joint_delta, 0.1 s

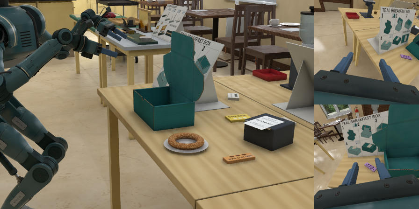R joints 32 57 -16 126 -119 55 15, 512 -207 228, 78 50 -37, 54 -84 0, 46. L joints 22 50 2 128 -128 76 17, 504 295 214, 84 -23 -49, -26 -97 1, 72. Torso joints 277. Base. Camera 724 -1845 543, -2 95 -31, 100 2 0

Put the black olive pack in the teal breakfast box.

R501500499500499501500500 L499500501500500500500500 B502514488
